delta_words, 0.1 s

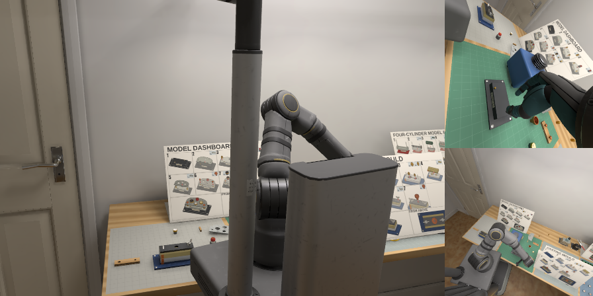R 312 551 1082, -1 100 -1, -83 0 55, 16, tips 13 19 105, 13 59 106, 6 37 62. Base. Camera 1472, 0 27 96, 100 -1 0

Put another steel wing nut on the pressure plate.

R right 72 down 3 away 15 cw 15 tipright 1t500500499i499500500m500500500 B500500500
